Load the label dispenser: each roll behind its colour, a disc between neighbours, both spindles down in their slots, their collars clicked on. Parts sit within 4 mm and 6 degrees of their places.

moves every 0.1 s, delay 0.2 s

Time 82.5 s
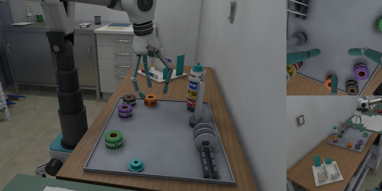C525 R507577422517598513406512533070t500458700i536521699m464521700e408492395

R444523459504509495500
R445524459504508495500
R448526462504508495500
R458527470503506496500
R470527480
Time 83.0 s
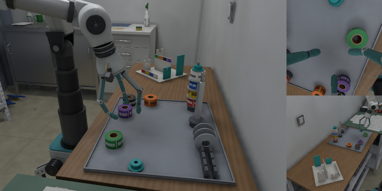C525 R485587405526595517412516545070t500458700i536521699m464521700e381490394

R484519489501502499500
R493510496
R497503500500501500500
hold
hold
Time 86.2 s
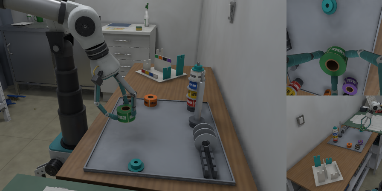C525 R489584403531594514422517560053t500468699i528517699m471517699e377489394

R554457525500516500500e549500498
R554457525500516499500e553498501
R555456525500516499500e554493503
R554457525500516499500e555493506
R556460525499515500500
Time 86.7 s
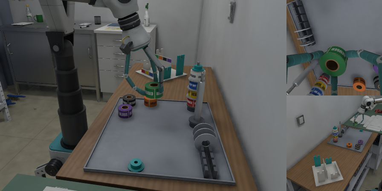C525 R511567412533594507438517576053t500467699i528516699m471517699e396491394

R558465526499514500500
R561474528499511500500
R561483528500508499500
R554491525500505499500
R543496519
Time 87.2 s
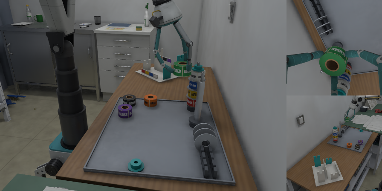C525 R534553421534594499455517587053t500467699i528516699m471517699e421488398

R526499512
R512499507
R503499503
hold
hold
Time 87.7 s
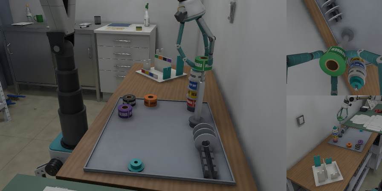C525 R551551428534594498458517589053t500467699i528516699m471517699e437488405

R500510501500500501500
R500522500500500503500
R500530500
R500530500
R499524501i486490496m515488496e502506501
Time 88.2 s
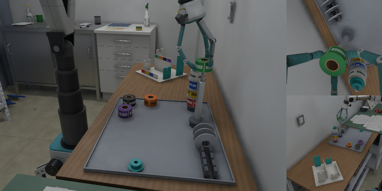C525 R551554428533594498458517589053t500467699i528516699m471517699e438489406

R499520501e502505501
R499521502
R499529502
R499540501
R499548501
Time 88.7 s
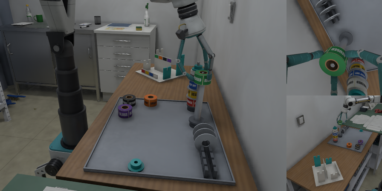C525 R551565428532595498458516589053t500467699i528516699m471517699e439492406

R499554501
R499556501
R499555501
R499552501e507520507
R499542501
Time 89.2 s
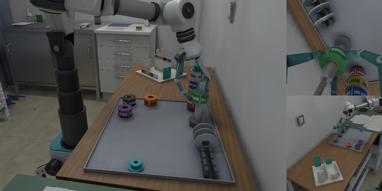C525 R551584428531595498458516589053t500467699i528516699m471517699e440499408

R499530501t500509498i490492497m512491497
R498517501t500503499i496497499m504497499
R499507501t500499500i500501500m499500500
Rt500499500i501501500m499501500
Rt500498500i502501500m499501500
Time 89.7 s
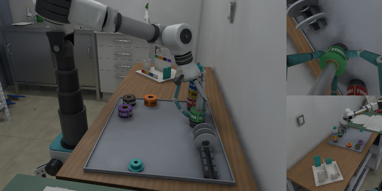C525 R551601428532595498458516589054t500467699i528516699m470517699e442506410

Rt500498500i502501500m498501500
Rt500495500i505503500m495502500
Rt500495500i505503500m496502500
Rm497502500
Ri502501500
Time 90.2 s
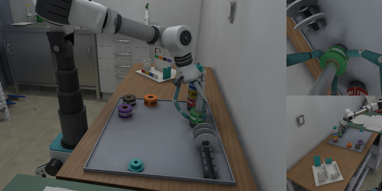C525 R551602428532595498458516589061t500463699i531519699m467519699e442506410

hold
hold
R495483502
R489468502500501500500
R472459501501503499500
R455462498502506497500t500502500i498498500m502499500
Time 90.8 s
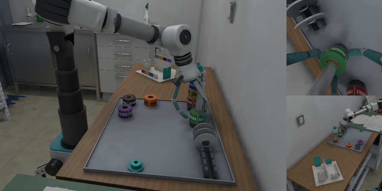C525 R551600428532595498458516589069t500459699i535521699m464520699e442506410

R451473481505512493500t500508500i493496500m507496500
R459482462507518489500t500511500i490494500m510494500
R475491444510522487500t500511500i490494500m511494500
R489497434510524486500t500511500i490494500m511494500e456496487
R499501429511525485500t500511500i490494500m511494500e467499492
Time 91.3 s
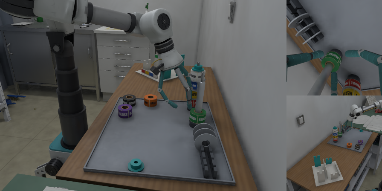C525 R536588421539592498473514595051t500469699i527516699m472516700e424501400

R504503431510524485500t500501500i499499500m502499500e477500495
R507509443508520488500t500505499i494496498m507496498
R510513459505514491500t500501500i499499500m502499500
R509511477t500503501i497498501m503498501
R505506490501504497500t500503501i498499501m501500501
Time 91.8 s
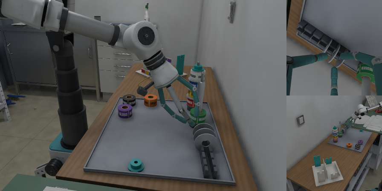C525 R538589394555584495506502600027t500479699i517510698m484509699e410500396

R501501498t500504499i495497499m505497498
Rt500502500i499500500m501500500
Rm499500500
hold
hold
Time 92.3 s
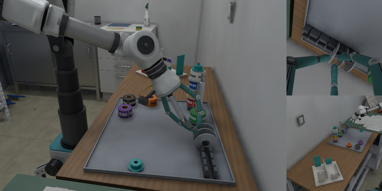C525 R540592390557582494511500599019t500483699i514508699m487508699e411502397

hold
R500498502
hold
R500498502
hold
R499498502
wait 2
R505507501
R511515500t500503500i498499500m502499500
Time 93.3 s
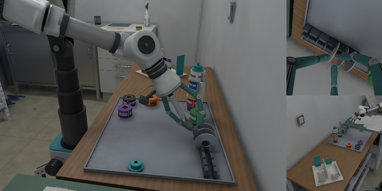C525 R541592390557582494511500599021t500483700i515509699m485508699e411502397

R514520500t500505500i496498500m504498500
R513518500t500505500
R508512501t500505500i496498500m504498500
R503505501t500505500i496497500m504498500
Rt500505500i496497500m504498500
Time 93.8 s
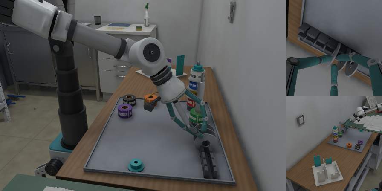C525 R545597390557582494511500599013t500488700i512507699m488507699e416505398

Rt500505500i496497500m504498500
Rt500500499i500499500m504497500
Ri501500500m504497500
Rt500500499m505496499
Rt500507498i493496497m505497497
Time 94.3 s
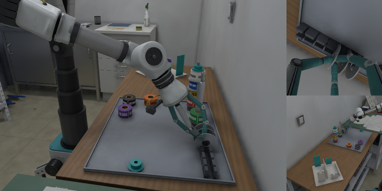C525 R546599390557582494511500599005t500492700i508505700m493505700e418506399

R499490502t500515495i483490493m513492493
R499475502499500500500t500521491i476486488m521486488
R498460504494497498500t500521491i476485487m523484487
R497453510486493495500m522484488
R495456514478489491500i477485488
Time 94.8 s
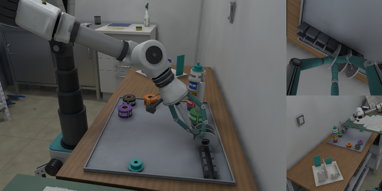C525 R546597390557582494511500599000t500493699i505504699m496504699e417505399

R495463518473486489500t500519492
R495472519471485488500
R496478520470484488500
R496481520470484487500
R495481519470483487500
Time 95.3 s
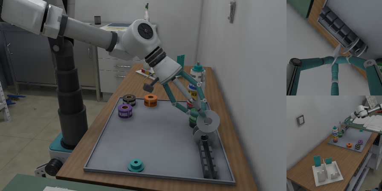C525 R545580393567572481499527596000t500494698i504504698m496504699e409503396

R495482519470483487500
R495482519470483487500i477484488m521483488
R496483519470484487500
R496483518470484487500
R495483518470484487500e494503500
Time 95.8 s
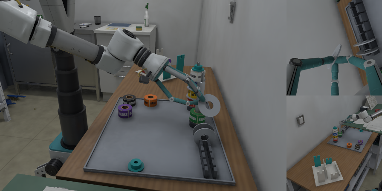C525 R544572399583548472487565575000t500494698i504504698m496504699e402505396

R496483519469483487500
R496484522469483487500
R497485527469483488500
R497486535470484488500
R499486544472485488500
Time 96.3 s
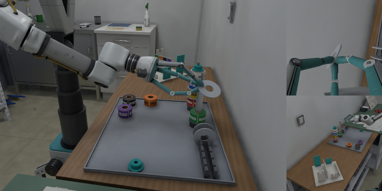C525 R544564406595521477489592538000t500494698i504504698m496504699e400507396

R499490550477487490500
R500494549485491493500
R501497538
R500499523t500519493i478483487m520482488
R500499511
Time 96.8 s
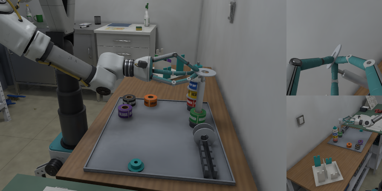C525 R544558423600501492499600502000t500494698i504504698m496504699e402511397

hold
hold
hold
R500509502499500499500
R501520502498500499500
R501528502498500499500e513514506
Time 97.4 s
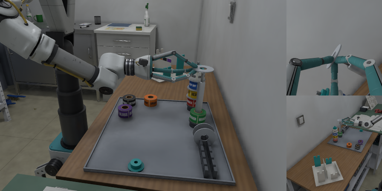C525 R544558429600500494500600500000t500493699i504503698m496503699e404513397

R501528501e513513506
R499524501
R499519502
R499517501500500501500
R499519502500500503500
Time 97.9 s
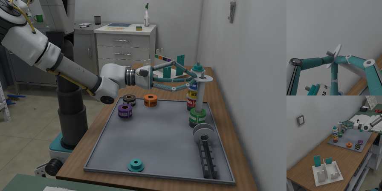C525 R544568429600498494502600499000t500493699i504503698m496503699e408517399

R499528501500500506500
R499537501500500509500i478483487m519482489
R499542501500500510500
R500540501501500510500
R500534501501500508500
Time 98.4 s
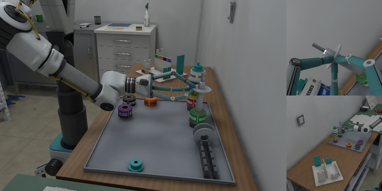C525 R544579429600503494496600498000t500493699i504503698m496503699e410521401

R499525501t500515494i484487491m514487492
R499515501500500503500t500505498i494496497m505495497
Rt500499500i501500500m499500500
R500501501t500499500i501501500m499501500
Rt500499500i501501500m498501500
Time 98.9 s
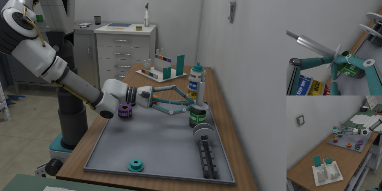C525 R544593429599513494487599499000t500492699i504503698m496503699e412525403

Rt500499500i502501500m498501500
Rt500498500m498501500
hold
Ri501500500m498501500
Ri502501500m498501500
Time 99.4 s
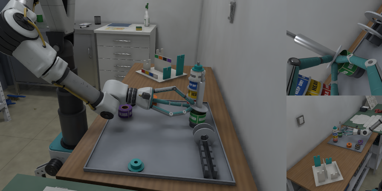C525 R544594429599514494486599499006t500489699i507505698m493505699e412525403

Ri503501501m498501501
hold
hold
R491498502m499500500e499496498
R484496503500501501500t500497500i503501500m497501500
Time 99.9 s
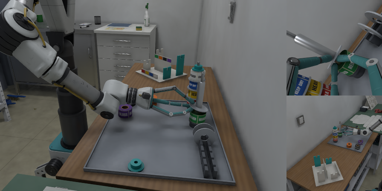C525 R544594429599514494486599499011t500488700i510506699m490506700e412525403

R476487504501501505500t500492500i507504500m493504500
R472477506503502510500t500487500i512507500m489506500
R469470513506504517500t500484500i514508500m486508500
R468469522508505524500t500483500i515509500m485509500
R471476532510505529500t500484500i515508500m485509500
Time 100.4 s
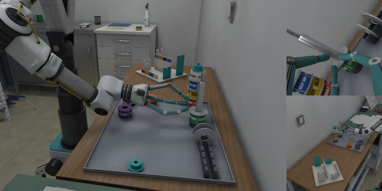C525 R538591429598519493481598500026t500480700i517510699m483510700e408520400

R475485538511505531500i510506500
R478495542511505533500
R479500544511505534500
R479503545511505535500
R479503545512505536500e540487505
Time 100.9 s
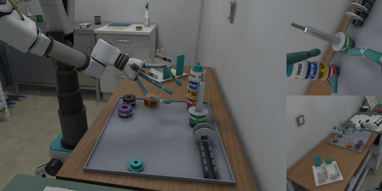C525 R527585440584554491448584515070t500459700i536521699m464521700e402509396

R480503545512506536500e547487508
R481503544511506536500
R481505544511506536500
R482506543511505536500
R484511537510505531500
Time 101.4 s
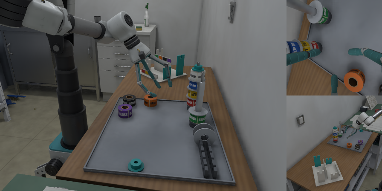C525 R518588457549587497418548531071t500458700i536521699m464521700e417505399

R487516529508504524500
R491515519505502515500
hold
hold
hold
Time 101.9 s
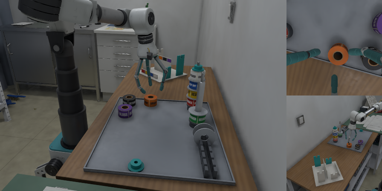C525 R510594471513599507409509540071t500458700i536521699m464521700e434504405

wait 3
R499500500
hold
R499500500
hold
hold
